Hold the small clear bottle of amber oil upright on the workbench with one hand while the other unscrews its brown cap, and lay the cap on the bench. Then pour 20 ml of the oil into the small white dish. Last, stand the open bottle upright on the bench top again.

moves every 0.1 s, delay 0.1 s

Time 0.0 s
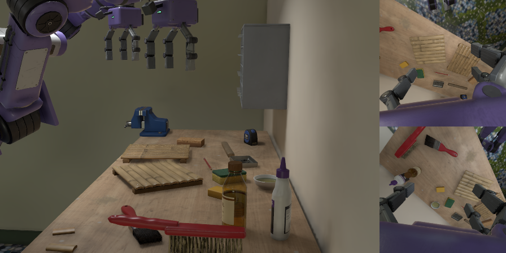C510 R491511518500600500445500583128e424477475 L448507606500600500445500583128e386476655

hold
R501503499500501499500
R502507497500503497500e500508491
R504514495500506494500e500515482
R507520494500508490464e495516478
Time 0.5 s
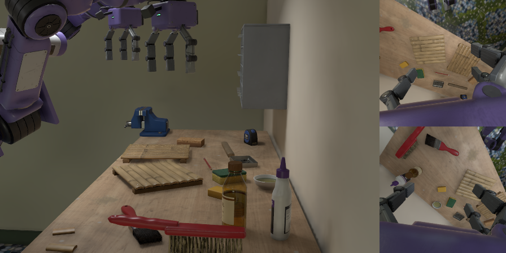C510 R491513517503600500447502585128e424479473 L448507607500600500445500583128e386476655

R508525492501510488500e491516477
R509527491501512487500e490519476
R509528491500512486500e491520478
R509527491500512486500e490518481
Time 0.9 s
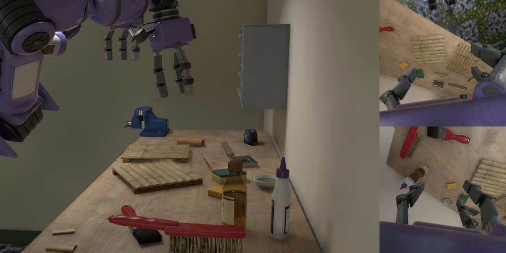C510 R495524514522598499463510592092e421486463 L448507606500600500445500583128e386475655

R509527491500512486500e489516484
R509526491500513486500e490515486
R508526491500513487500e491514487
R508526491500512487500e491510490
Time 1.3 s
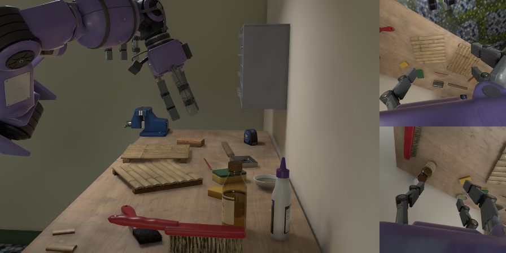C510 R499536510541591492484515598092e416494456 L448507606500600500445500583128e386476655

R509526491500512486500e493509492
R509526491500512486500e494505495
R509526491501512486500e494499499
R508526491501513486500e498497502
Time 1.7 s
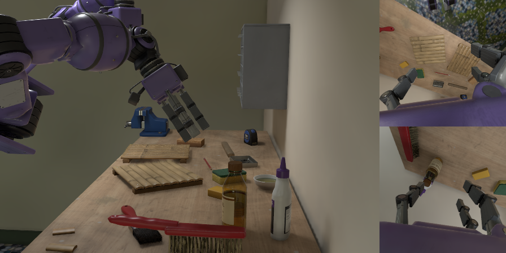C510 R503547506557580483506516599092e413497452 L448507606500600500445500583128e386476655

R508526491500513486500e505497503
R508526490500512487500e511499504
R508527490500512487500
R508527491500512486500
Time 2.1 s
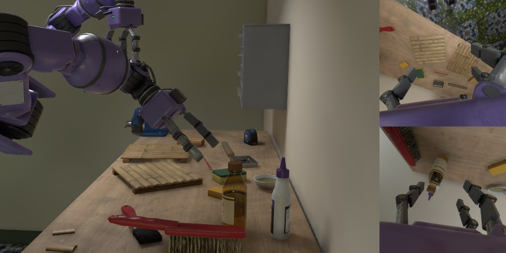C510 R506559502568567472528512595092e415496453 L448507606500600500445500583128e386475655

R508526491500512487500
R508524491500511488500
R507521493500509490500
R505517494500507492500
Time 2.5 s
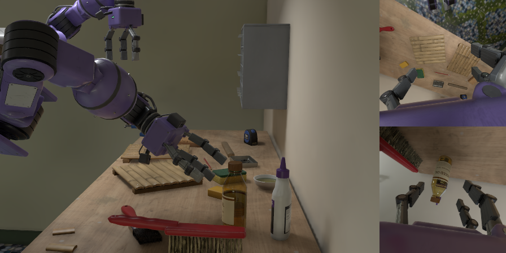C510 R510570498574554460545505589092e426499456 L448507606500600500445500583128e386475655

R503512495500505494500
R502509497500504496500
R502505499500502497500
R501502499500501499500
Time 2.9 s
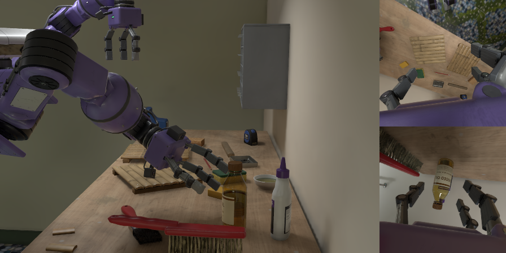C510 R511575496575547455552500586092e433503458 L448507606500600500445500583128e386475655

hold
hold
hold
R501501500
R505504497
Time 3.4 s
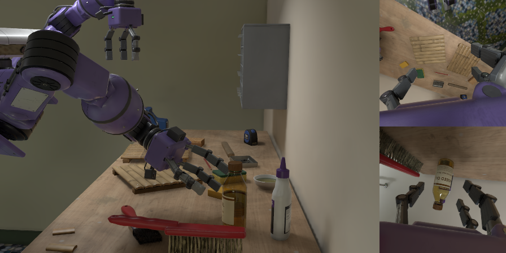C510 R511575496575547454552500585092e434504459 L448507606500600500445500583128e386475655

R511508492
R518513487
R523517485
R523516485
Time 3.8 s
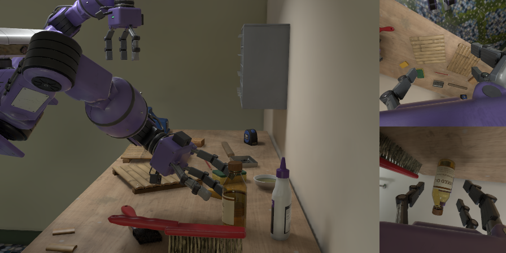C510 R516579493575547454552500585092e435504459 L448507606500600500445500583128e386475655

R520513488500500500478
R515508491
R509506494
R504503498
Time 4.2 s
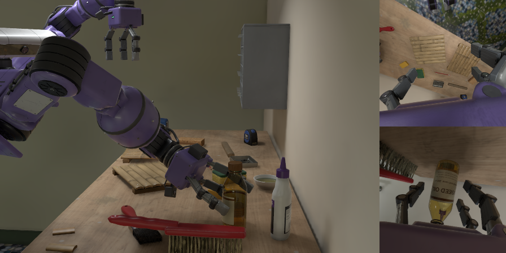C510 R525584487575547454552500585092e438507460 L448507606500600500445500583128e386475655

hold
R500499500
R500499500500500500477
hold
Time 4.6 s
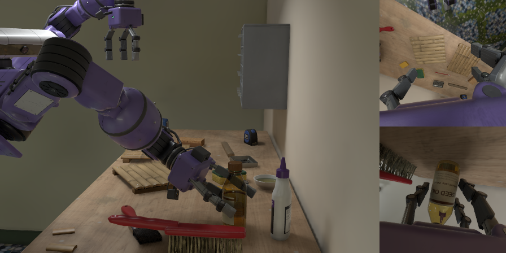C510 R526585487575547454552500585070e439507460 L448507606500600500445500583128e386475655

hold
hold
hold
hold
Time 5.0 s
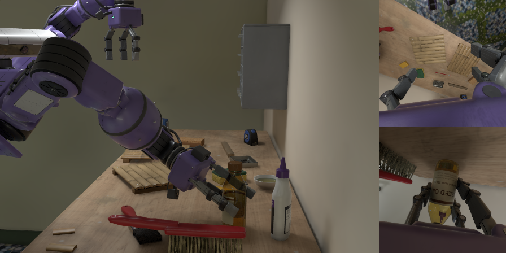C510 R526585487575547454552500585052e439507460 L448507606500600500445500583128e386476655

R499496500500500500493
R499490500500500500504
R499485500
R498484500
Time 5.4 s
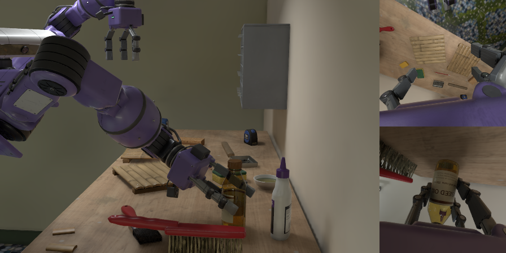C510 R526583487575547454552500585053e438506460 L448507606500600500445500583128e386476655

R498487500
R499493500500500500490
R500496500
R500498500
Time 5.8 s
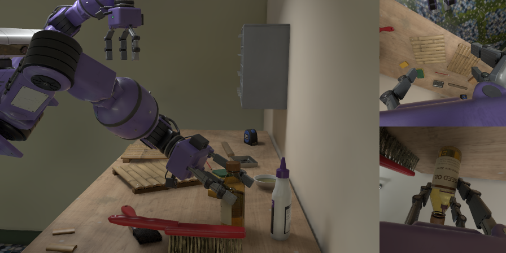C510 R525578487575547454552500585054e435504459 L448507606500600500445500583128e386476655

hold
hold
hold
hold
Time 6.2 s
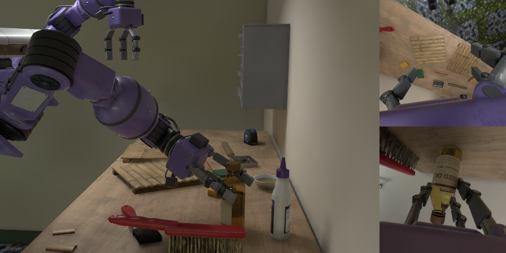C510 R525577487575547454552500585054e435504459 L448507606500600500445500583128e386476655

R500501500500500500521
hold
hold
hold
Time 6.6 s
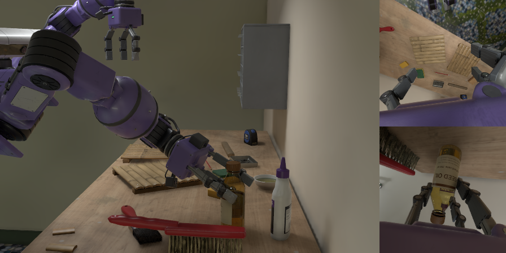C510 R525577487575547454552500585053e435504459 L448507606500600500445500583128e386475655

hold
hold
hold
hold
R500502500
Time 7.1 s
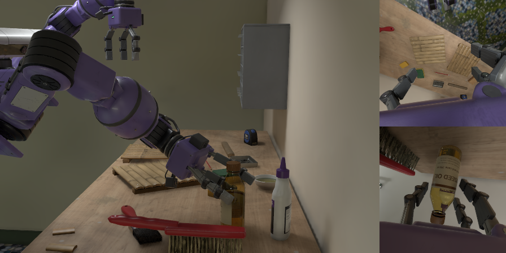C510 R525578487575547454552500585075e435504459 L448507606500600500445500583128e386476655

R500507500
R500512500
R500515500
R500514500
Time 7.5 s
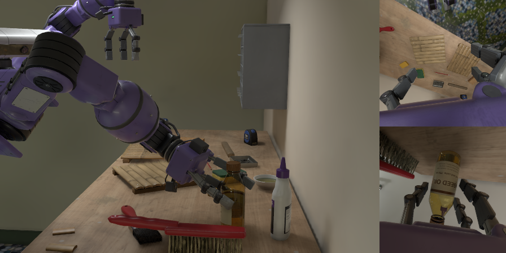C510 R525581487575547454552500585075e436505460 L448507606500600500445500583128e386476655

R499510500
R499505500
R500502500
hold
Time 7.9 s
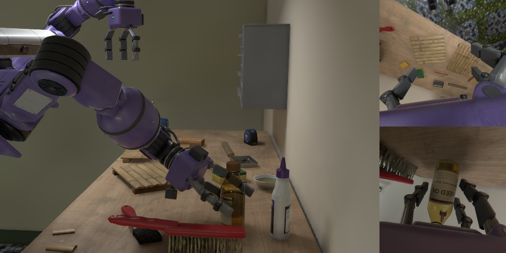C510 R525585487575547454552500585075e438506460 L448507606500600500445500583128e386476655

hold
R500500500500500500473
hold
hold
hold
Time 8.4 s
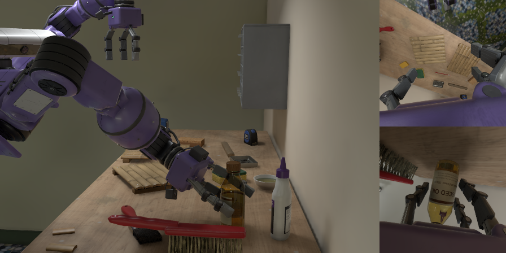C510 R525585487575547454552500585066e438506460 L448507606500600500445500583128e386476655

hold
hold
hold
R500500500500500500493
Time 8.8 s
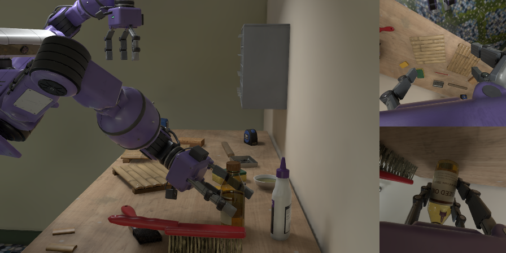C510 R525585487575547454552500585052e438506460 L448507606500600500445500583128e386476655

R500500500500500500504
hold
hold
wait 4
R499495500
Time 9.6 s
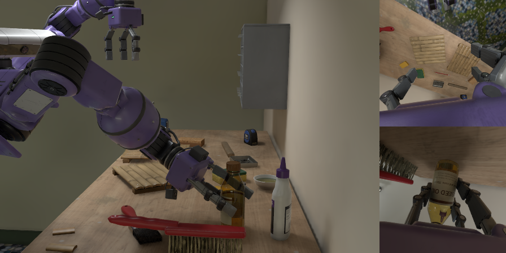C510 R525585487575547454552500585052e438506460 L448507606500600500445500583128e386476655

R498490500
R498486500
R498484500
R499487500
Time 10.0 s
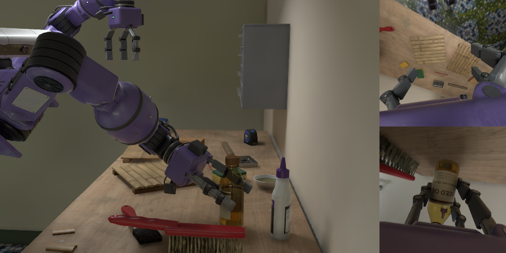C510 R524581487575547454552500585052e436505460 L448507606500600500445500583128e386476655

R499491500
hold
hold
hold
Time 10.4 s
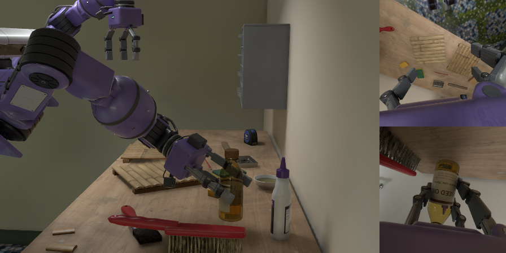C510 R524578487575547454552500585052e434503459 L448507606500600500445500583128e386476655

R498493501
R495485504500499500500
R494479515500496500500
R495478529500492500500
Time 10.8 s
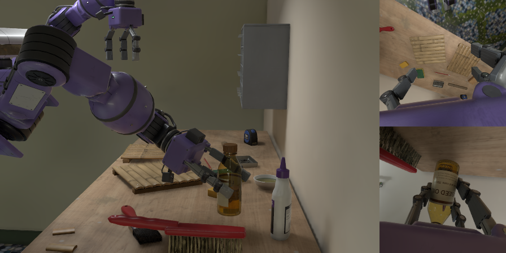C510 R523574488576547455551500586052e432502459 L448507606500600500445500583128e386476655

R499486543500488500500
R502495551500486500500
R504500554500484500500
R504500555500484500500
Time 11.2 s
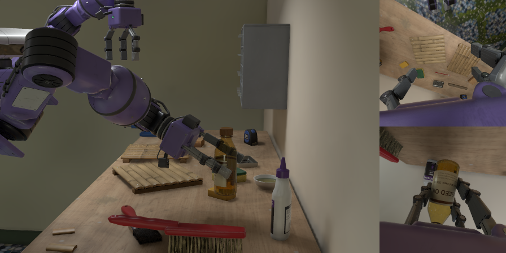C510 R522569507583547470534500594052e434502459 L448507606500600500445500583128e386475655

R502500555500484499500
R502499555500484499500
R501500555500483500500
R499500555501483500500
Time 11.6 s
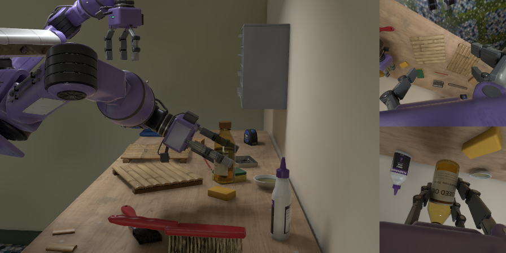C510 R524569532588547490511501599052e443509462 L448507606500600500445500583128e386475655

R496500555501483500500
R494500554500484500500 L501501500500500500460
R492500554500484500500 L506504501500503500460
R491499554500483500500 L514508503500506500460
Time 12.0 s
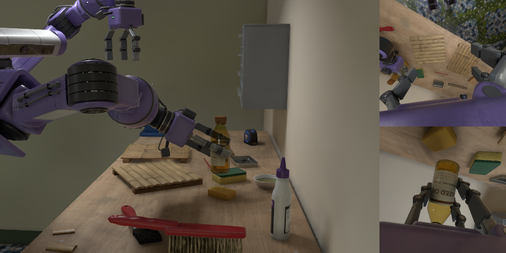C510 R522569555587547512486500599052e452517467 L448507606500600500445500583128e386476655

R489500553500483500500 L525514505500509500500
R487500553501483500500e517514518 L533519506500512500460
R485500553501483500500e516510518 L539523506500513500460
R483499552501483500500e516513520 L541524507500512500463
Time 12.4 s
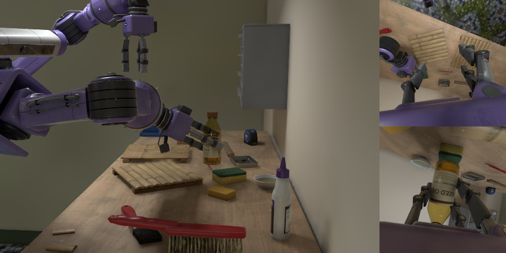C510 R517569579582547533462500593052e460524474 L460514609499600500459500591088e393480653

R481500551500483500500e516515522 L542524507500511499500
R481501551500483500500e515513522 L543523507500510499500
R481503551500483500500 L543525507501508499500e525519476
R483505548501484500500 L543525506501507499500e524516472
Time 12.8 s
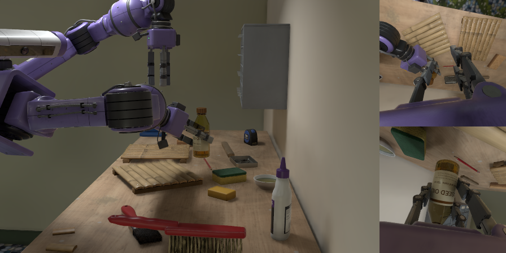C510 R509569602571547553440500580052e467530484 L478525612499600499474500596050e405489646

R487515536501488500500 L541525505500505498500
R491529521500493500500 L538530505500503499500
R496531509500497500500 L532532505501502499500
R499527502 L523534503
